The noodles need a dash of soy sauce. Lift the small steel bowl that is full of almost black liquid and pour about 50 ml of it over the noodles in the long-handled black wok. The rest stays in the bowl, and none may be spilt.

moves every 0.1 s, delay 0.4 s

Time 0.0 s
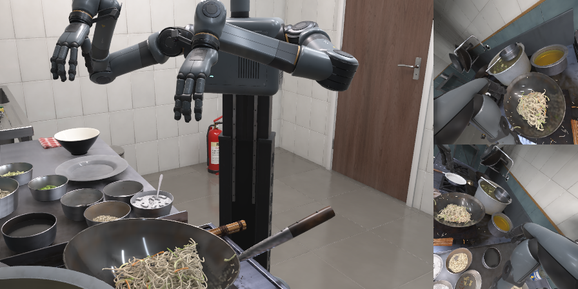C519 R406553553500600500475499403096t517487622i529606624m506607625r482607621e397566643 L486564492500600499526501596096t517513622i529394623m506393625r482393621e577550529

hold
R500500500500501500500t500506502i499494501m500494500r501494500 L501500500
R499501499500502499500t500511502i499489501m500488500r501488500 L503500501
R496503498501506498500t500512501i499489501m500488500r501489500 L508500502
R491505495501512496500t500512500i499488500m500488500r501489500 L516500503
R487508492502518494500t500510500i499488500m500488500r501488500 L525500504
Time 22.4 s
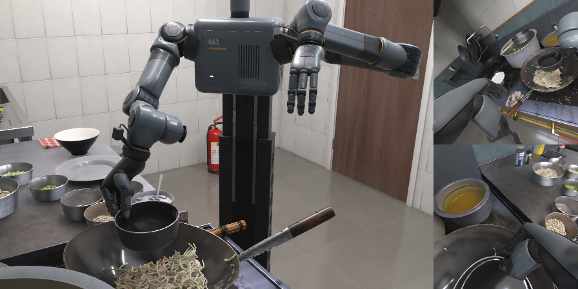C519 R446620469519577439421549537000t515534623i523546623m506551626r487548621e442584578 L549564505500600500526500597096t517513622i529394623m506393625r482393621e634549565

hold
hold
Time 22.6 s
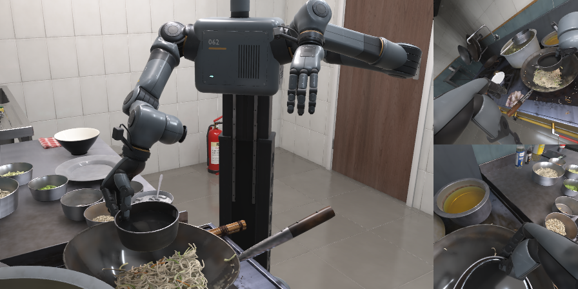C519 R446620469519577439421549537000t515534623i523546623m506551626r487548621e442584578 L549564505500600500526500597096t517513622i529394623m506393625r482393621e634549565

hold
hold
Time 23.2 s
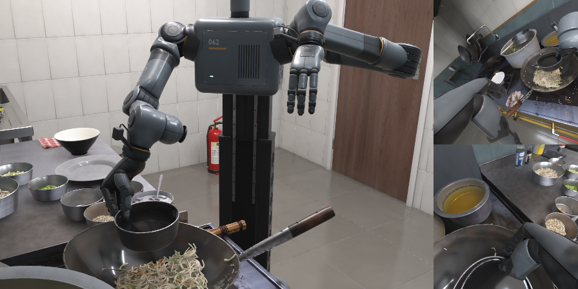C519 R446620469519577439421549537000t515534623i523546623m506551626r487548621e442584578 L549564505500600500526500597096t517513622i529394623m506393625r482393621e634549565

hold
hold
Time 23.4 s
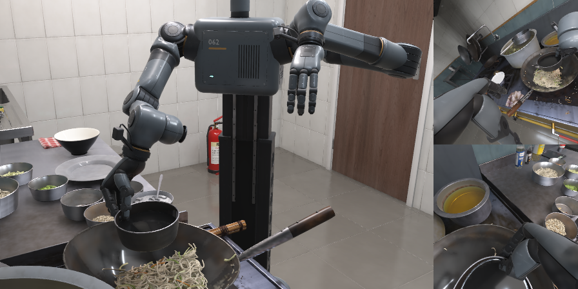C519 R446620469519577439421549537000t515534623i523546623m506551626r487548621e442584578 L549564505500600500526500597096t517513622i529394623m506393625r482393621e634549565

hold
hold
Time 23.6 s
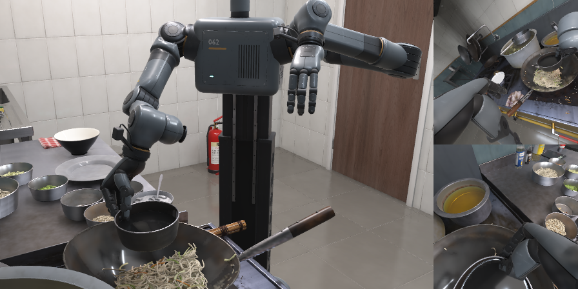C519 R446620469519577439421549537000t515534623i523546623m506551626r487548621e442584578 L549564505500600500526500597096t517513622i529394623m506393625r482393621e634549565

hold
hold
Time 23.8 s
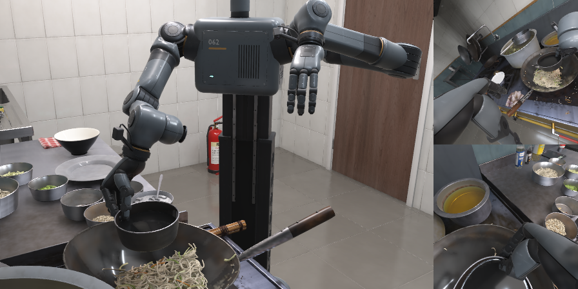C519 R446620469519577439421549537000t515534623i523546623m506551626r487548621e442584578 L549564505500600500526500597096t517513622i529394623m506393625r482393621e634549565

hold
hold
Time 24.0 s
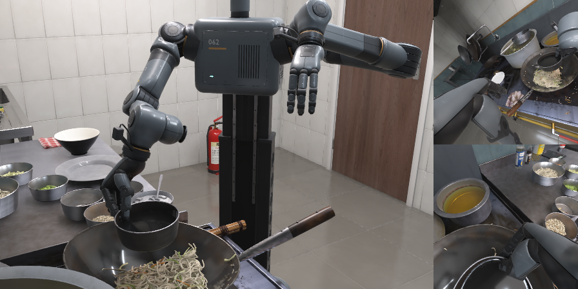C519 R446620469519577439421549537000t515534623i523546623m506551626r487548621e442584578 L549564505500600500526500597096t517513622i529394623m506393625r482393621e634549565

hold
hold
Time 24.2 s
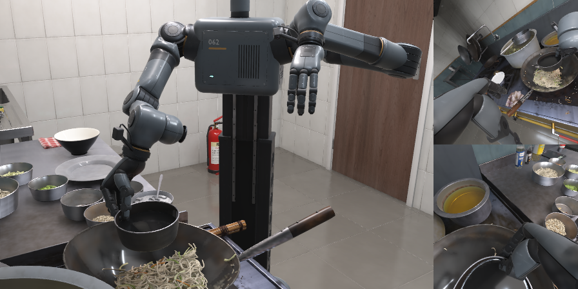C519 R446620469519577439421549537000t515534623i523546623m506551626r487548621e442584578 L549564505500600500526500597096t517513622i529394623m506393625r482393621e634549565

hold
R500497501
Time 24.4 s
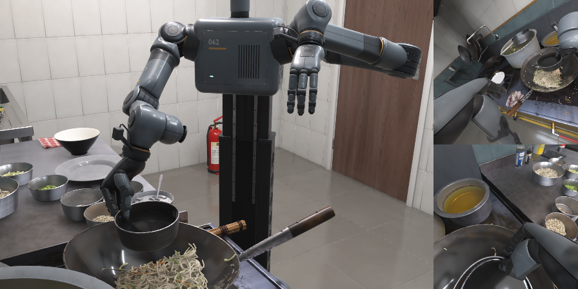C519 R446620469519577439421549537000t515534623i523546623m506551626r487548621e442584578 L549564505500600500526500597096t517513622i529394623m506393625r482393621e634549565

R500495501
R498489502
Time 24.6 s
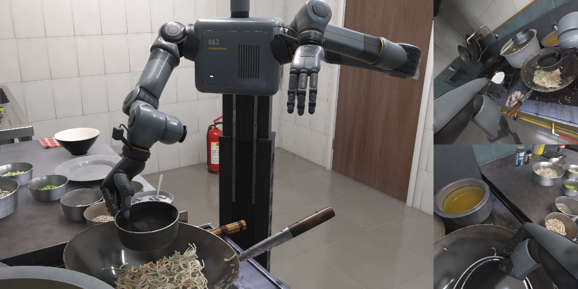C519 R446620469519577439421549537000t515534623i523546623m506551626r487548621e442584578 L549564505500600500526500597096t517513622i529394623m506393625r482393621e634549565

R493485505499500499500
R484483510498499500500
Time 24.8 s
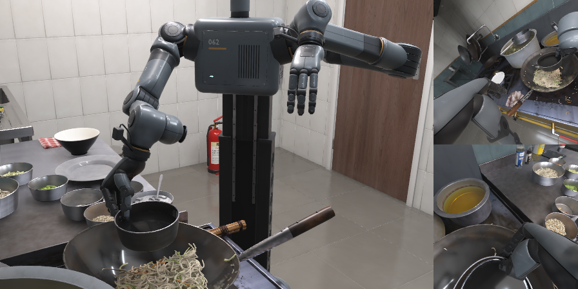C519 R446620469519577439421549537000t515534623i523546623m506551626r487548621e442584578 L549564505500600500526500597096t517513622i529394623m506393625r482393621e634549565

R476482515
R467483520498501500500
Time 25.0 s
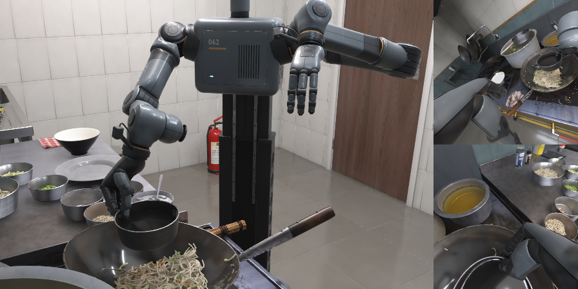C519 R445619469519577439421549537000t515534623i523546623m506551626r487548621e442584577 L549565504500600500526500597096t517513622i529394623m506393625r482393621e634549565

R462488525498502500500e475505522
R458493528499503500500e475505525
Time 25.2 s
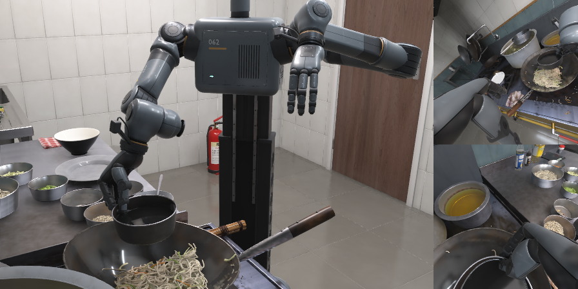C519 R442615471519577439420548536000t515534623i523546623m506551626r487548621e439584579 L549565504500600500526500597096t517513622i529394623m506393625r482393621e634549565

R458495529499505499500e478506526
R458499530499506499500e481506526
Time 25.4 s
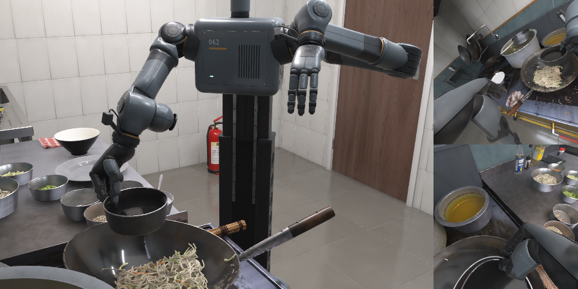C519 R435612475518576438420548536000t515534623i523546623m506551626r487548621e434586583 L549564505500600500526500597096t517513622i529394623m506393625r482393621e634549565

R458501530499506499500e483505526
R458504530500506499500e484504526
